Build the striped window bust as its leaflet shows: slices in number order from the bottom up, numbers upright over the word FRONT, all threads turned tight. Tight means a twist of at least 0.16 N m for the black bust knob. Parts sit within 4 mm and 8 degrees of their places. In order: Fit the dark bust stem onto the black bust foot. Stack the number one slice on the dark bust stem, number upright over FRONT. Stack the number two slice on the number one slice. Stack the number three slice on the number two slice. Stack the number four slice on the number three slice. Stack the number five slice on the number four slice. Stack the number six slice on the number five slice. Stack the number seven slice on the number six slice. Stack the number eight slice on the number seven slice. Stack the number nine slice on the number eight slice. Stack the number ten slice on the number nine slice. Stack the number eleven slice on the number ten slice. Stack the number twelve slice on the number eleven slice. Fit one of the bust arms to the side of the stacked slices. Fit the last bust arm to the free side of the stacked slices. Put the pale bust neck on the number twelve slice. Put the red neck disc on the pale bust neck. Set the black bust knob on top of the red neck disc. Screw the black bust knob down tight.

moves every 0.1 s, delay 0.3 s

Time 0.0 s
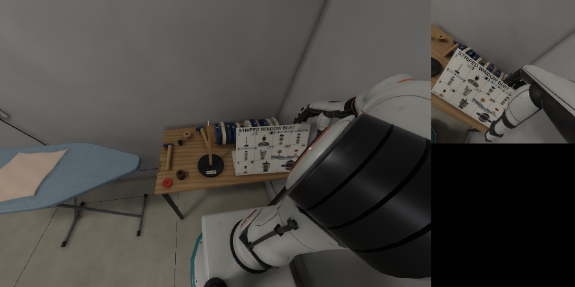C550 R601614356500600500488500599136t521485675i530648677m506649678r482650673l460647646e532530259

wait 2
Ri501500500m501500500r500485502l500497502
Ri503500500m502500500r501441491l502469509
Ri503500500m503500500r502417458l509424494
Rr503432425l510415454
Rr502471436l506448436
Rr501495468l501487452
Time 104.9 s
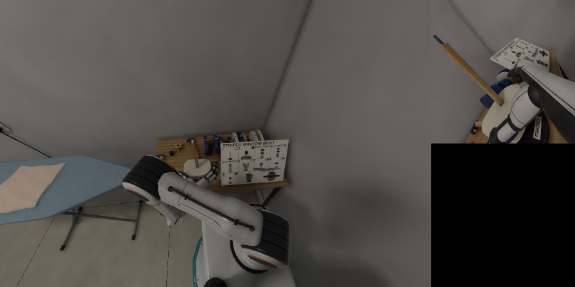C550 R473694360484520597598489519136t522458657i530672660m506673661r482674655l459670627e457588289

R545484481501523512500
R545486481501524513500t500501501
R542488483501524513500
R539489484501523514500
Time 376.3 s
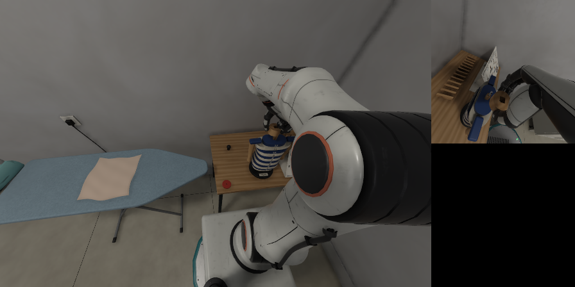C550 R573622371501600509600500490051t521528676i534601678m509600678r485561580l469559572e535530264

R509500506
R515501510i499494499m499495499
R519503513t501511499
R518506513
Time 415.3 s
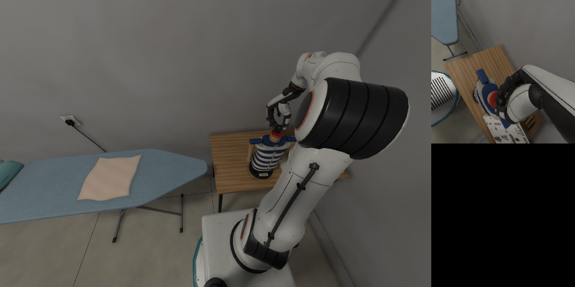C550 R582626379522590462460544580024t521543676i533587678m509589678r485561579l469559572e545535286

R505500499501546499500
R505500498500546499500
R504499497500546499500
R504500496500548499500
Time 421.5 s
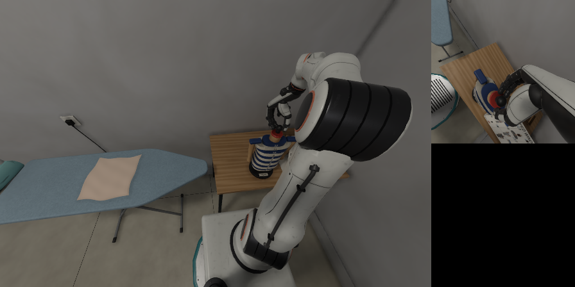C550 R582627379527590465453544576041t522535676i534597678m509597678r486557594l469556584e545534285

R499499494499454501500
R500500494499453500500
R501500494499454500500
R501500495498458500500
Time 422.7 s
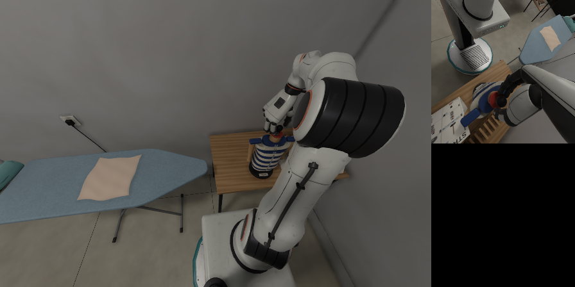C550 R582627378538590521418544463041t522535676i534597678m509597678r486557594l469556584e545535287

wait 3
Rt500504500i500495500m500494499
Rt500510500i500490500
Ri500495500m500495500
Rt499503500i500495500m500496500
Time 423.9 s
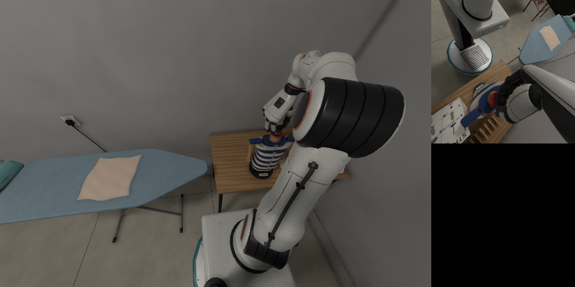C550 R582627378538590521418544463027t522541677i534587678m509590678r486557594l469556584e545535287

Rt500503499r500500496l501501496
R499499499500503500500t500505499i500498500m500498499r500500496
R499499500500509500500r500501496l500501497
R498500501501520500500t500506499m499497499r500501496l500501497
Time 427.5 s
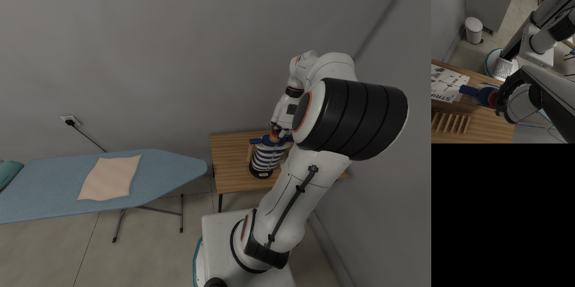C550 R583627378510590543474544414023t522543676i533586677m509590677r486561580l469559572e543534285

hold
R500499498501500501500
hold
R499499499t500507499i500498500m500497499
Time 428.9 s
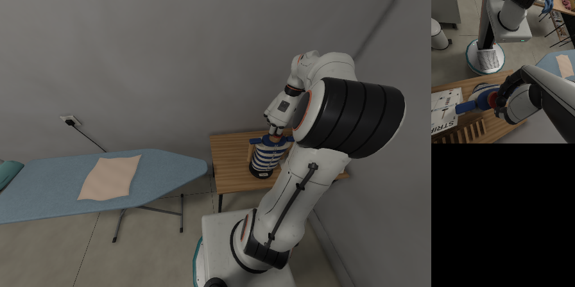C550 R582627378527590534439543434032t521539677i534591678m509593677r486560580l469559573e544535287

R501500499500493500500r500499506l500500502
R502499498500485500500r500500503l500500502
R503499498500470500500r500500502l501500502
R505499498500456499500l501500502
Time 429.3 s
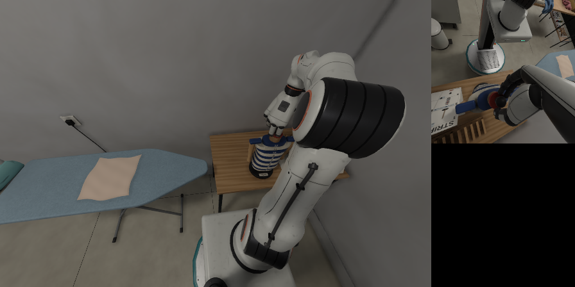C550 R582627378527590535439543433040t521535677i534597678m509597678r486557590l469557579e544535287

R506499500500450499500l501500502
R506499501500449499500l500500503
R506500502500447499500
R505500503499446499500l500499502
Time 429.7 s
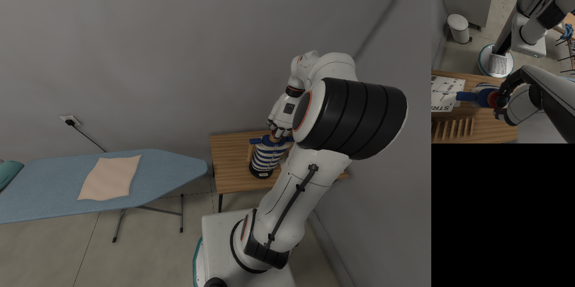C550 R583627378509590543473544414040t521535677i534597678m509597678r486557593l469556581e544534285

R504499504499445498500l501499501
R503499505500445498500
R502499505501445499500
R501499506501445499500
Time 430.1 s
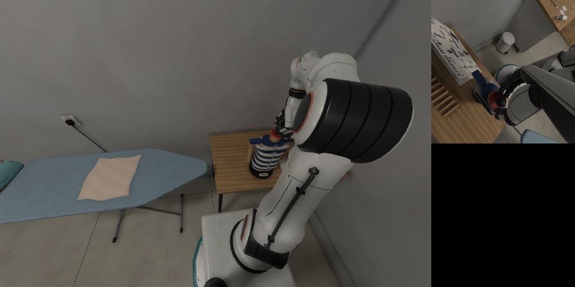C550 R583627378475590536543544421040t521535677i534597678m509597678r486557594l469556584e543534284

R499499506501446499500
R498499505501448499500
R497499504501450499500
R496499504501451499500
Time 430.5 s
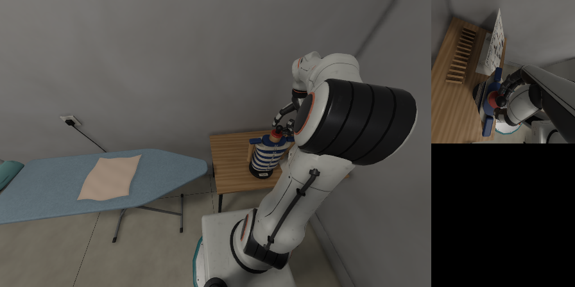C550 R583627379456589505587544480040t521535677i534597678m509597678r486557594l470555585e543534283

R495499503502452499500
R495499502502454500500
R495499501501455500500
R495499501501455500500
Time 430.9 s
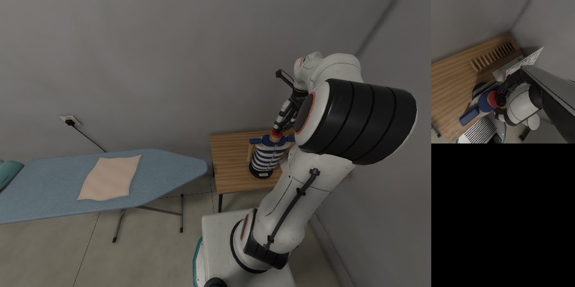C550 R583627380465589472576545547040t521535677i534597678m509597678r486557594l470555585e544534284

R494499500501456501500
R494499498501457501500
R495499497501456501500
R495499497501457501500
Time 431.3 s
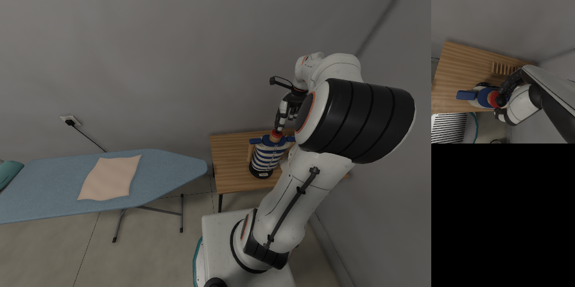C550 R582627380491589456527544585040t521535677i534597678m509597678r486557594l470555585e544534284

R496500496500456501500
R496500495500455501500
R497499495500455501500
R498499494499455500500
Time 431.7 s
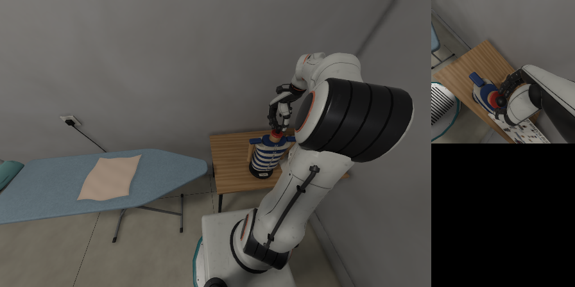C550 R582627379520590461468544584040t521535677i534597678m509597678r486557594l470555585e544534285

R499500494499454500500
R499500494499454501500
R500499494498454500500
R502499495498457500500
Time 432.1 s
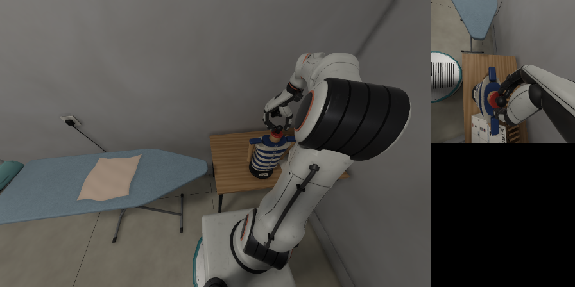C550 R582627378541590483422544544040t521535677i534597678m509597678r486557594l470555585e545534286

R502500496498461500500
R502500497499475500500
R500500498499491500500
hold
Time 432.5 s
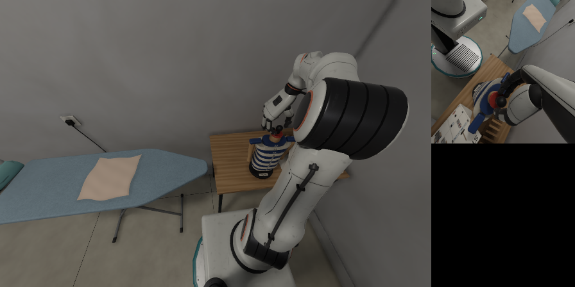C550 R582627378542590513412544483040t521535677i534597678m509597678r486557594l470555585e545535286

hold
Rt500502500m500499500
Rt500505500i500494500m500493500
Rt500505500i500490500m500490500
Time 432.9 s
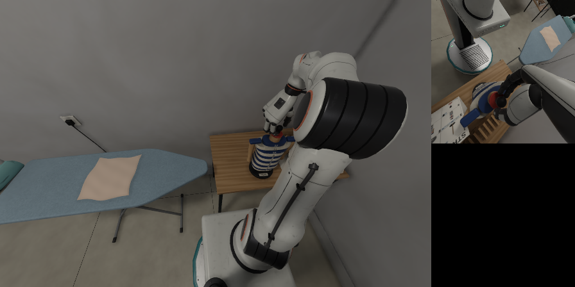C550 R582627378538590522418544463040t521535677i534597678m509597678r486557594l470555585e544535286

Rt500505500i500496500m500496500
Rt500504500i500496500m500496500
Rt500501500m500501500
Rt500503499i500499500m500498499l500500499
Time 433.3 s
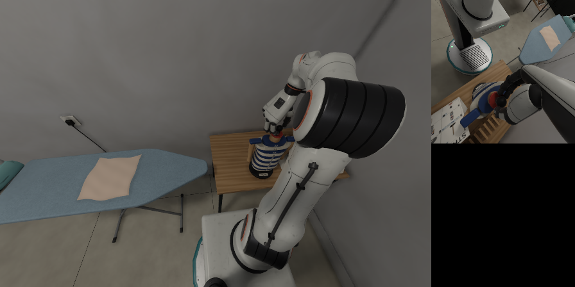C550 R582627378538590521418544463030t521540677i534591678m509591678r486557594l470555585e545535287

Rt501506498i500499499m500497498r500501496l500501497
Rt501509497i499498499m500495498r500500496l501500496
Rt501508498r500500496l501501496
Rt501508498i500497500m500495499r500500496l501501496
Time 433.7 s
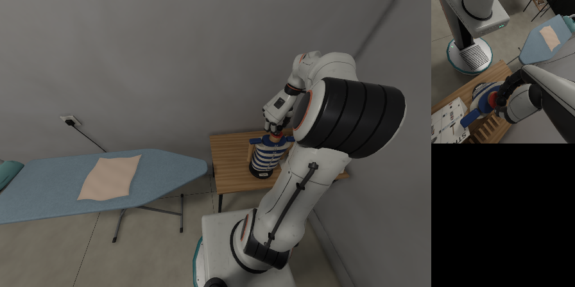C550 R582627378538590521418544463026t521542677i534588678m509590678r486557593l470555584e545535287

R499499499500506500500t500506499i500498500r500500496
R498499500500513500500t500505499i500499500m500496499r500501496l500501497
R498499502500526500500r500501496l500501497
R498499503500540500500t501507499r499501496l500501497
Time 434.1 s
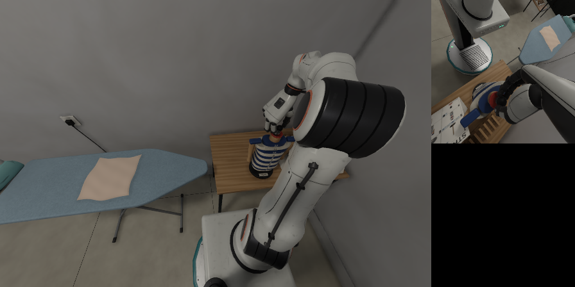C550 R582627378538590521417544464024t521543676i533587677m509589678r486557587l470557579e545535287

R499499504501547500500t501508498i500499499r499501496l500501497
R500499504502547500500t501509498i500498499m500495498l500501497
R500499504502546500500t501509498i500497499m500494498r500502498
R501499504502546500500
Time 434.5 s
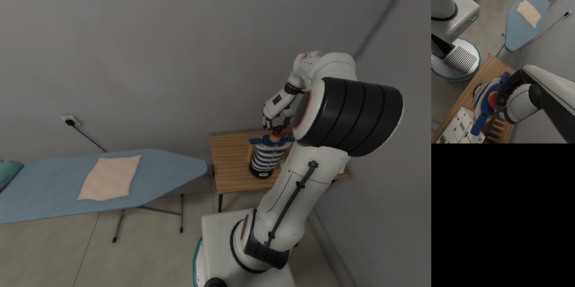C550 R582627378544590500410544504024t521542676i533587677m509589678r486558583l469558575e545535287

R502499503502546500500r500502499
R503499503502545500500
R504499502501544500500
R504499501501543499500
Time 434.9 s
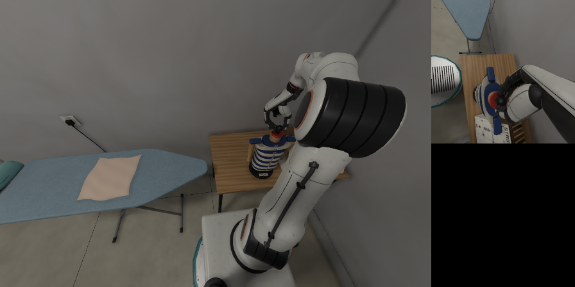C550 R581627379534590471435544562024t521543676i534586677m509589678r486560580l469559573e545535287

R504500500501543499500
R505499499501544499500
R505499499501544499500
R505500498500545499500
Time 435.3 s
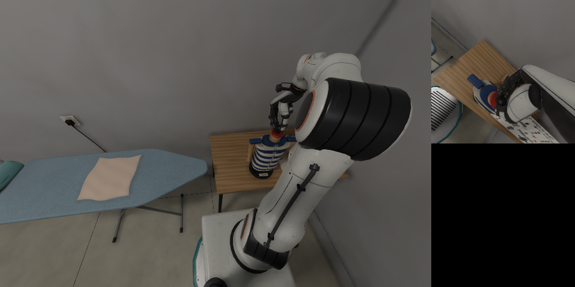C550 R582627380508590457488544589024t521543676i534586677m509590678r486561580l469559572e545534285

R504500497500546499500
R504500496500547499500
R504500495499548499500
R503500494499549500500
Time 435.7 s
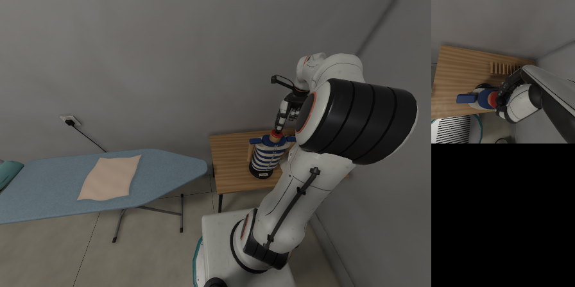C550 R582627380479590461547544576024t521543676i534586677m509590678r486561580l469559572e544534284

R502500493499549500500
R501500493499550500500t502508498m499493498
R500500493499551500500
R499500492498553501500
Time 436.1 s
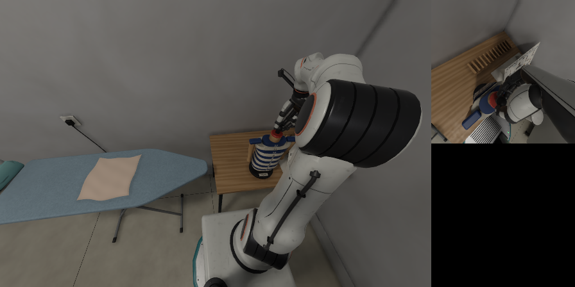C550 R583627380458590486586544525024t521543676i534586677m509590678r486561580l469559572e543533282

R497500492498554501500
R496500493499555501500
R495500494499554501500
R495500495499554502500
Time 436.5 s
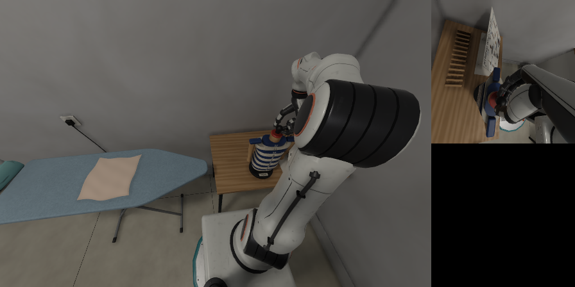C550 R584627379461590520578544455023t523543676i534586677m508589678r486561580l469559572e543533282

R494500496499553502500
R494500497500552502500
R494500498500551502500
R494500499500548502500
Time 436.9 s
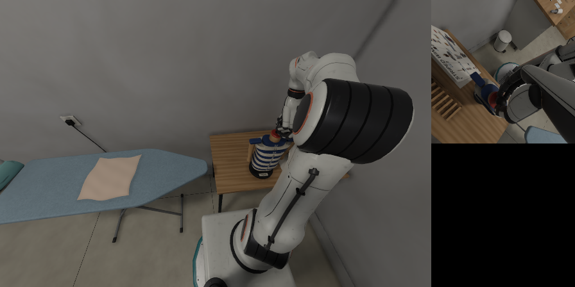C550 R583627378488590543520544413024t522543676i534586677m508589678r486561580l469559572e543534284

R495500500500543502500
R496499500501532501500
R498499500501515501500t499509498
hold
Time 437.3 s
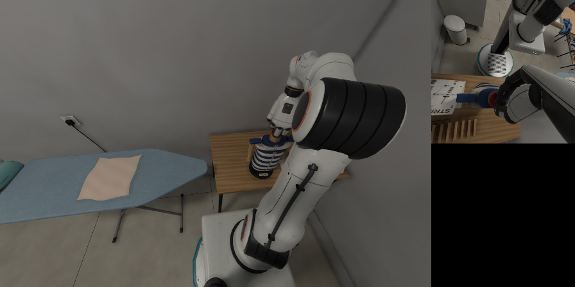C550 R583627378520590539454544422023t522543676i534586677m508589678r486561580l469559572e544534286

Rt499507498i499498500m500495498
Rt499506499i499499500m500496499
Rt500503499i500499500m500498499
Rt500501500i501500500m500499500
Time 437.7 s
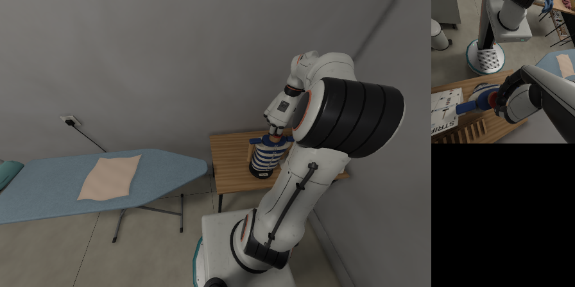C550 R582627378527590534439544434023t522543676i534586677m508589678r486561580l469559572e544535287

Rt500499500i500501500m500501500
Rt500499500i500502500m500502500
R500500499t500498500i500502500m500502500
Rt500497500i500503500m500503500
Rt500495500i500507500m500506500r500498503l501498503
Ri500507500r500499505l501496504
Rt499498500r500499505l501498507
Ri500503501r500498509l500499505
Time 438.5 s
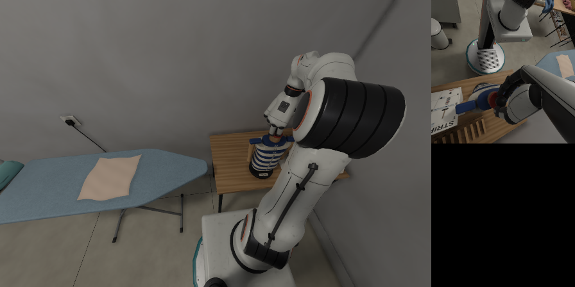C550 R582627378527590535439544434030t522539677i534589677m508592678r486561580l469559572e544535286

R500499499500497500500
R501499499500491500500r500499506l500500502
R503499498500479500500l501500502
R504499498500464500500r500500502l501500502
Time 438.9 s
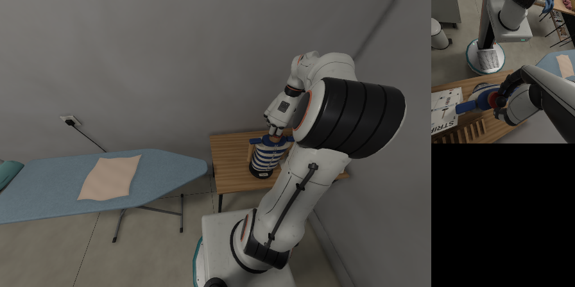C550 R582627378527590535439544434040t521536677i534596678m508597678r486558587l470556579e544535286

R505499499500454499500l501500503
R506500500500449499500
R506500501499447499500l500500502
R505499502499446499500
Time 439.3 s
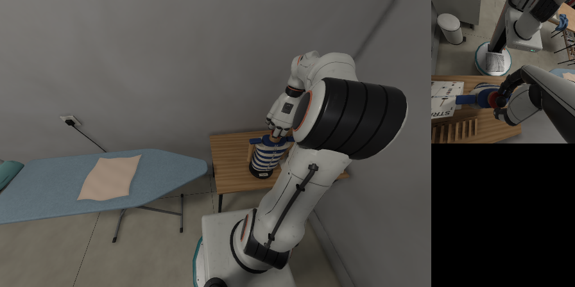C550 R583627378514590542463544418040t521536677i534597678m508597678r486557593l470556582e544534286

R504499503500446499500
R504499504500445498500
R503499505500445498500
R501499506500446499500
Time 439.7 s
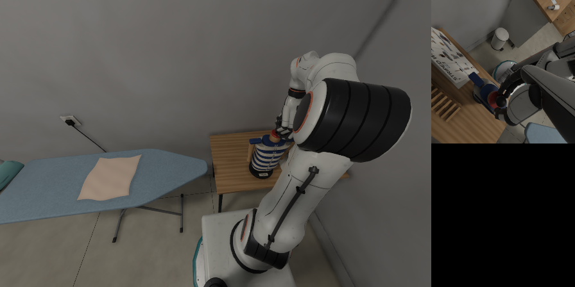C550 R583627378479590539533544417040t521536677i534597678m508597678r486557594l470556584e543534284

R500500506501446499500
R498500505501447499500
R497499505501448499500
R496499505501450499500
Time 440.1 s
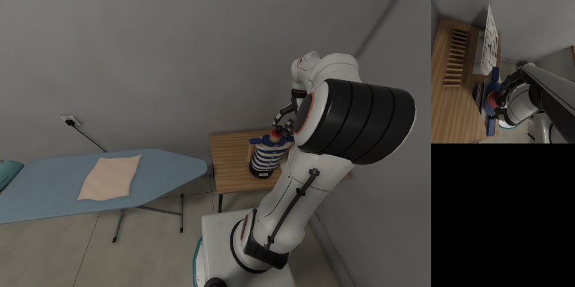C550 R583627379457590510584544469040t521536677i534597678m508597678r486557594l470556585e543534283

R496499504502452500500
R495499502502454500500
R495499501502455500500
R494499500501456500500
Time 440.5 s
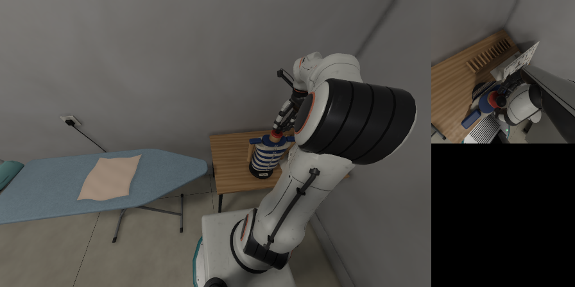C550 R583627380462589476581544539040t521536677i534597678m508597678r486557594l470556585e544534284

R494499500501456500500
R494499499501456501500
R495499498501457501500
R495499497501457501500
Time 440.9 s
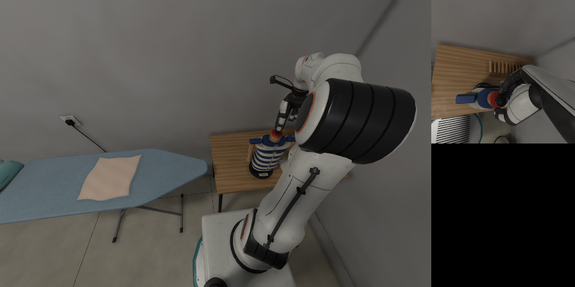C550 R582627380486590458536544582040t521536677i534597678m508597678r486557594l470556585e544534284

R495499496500457501500
R496500496500456501500
R496500495500455501500
R497500494499455501500
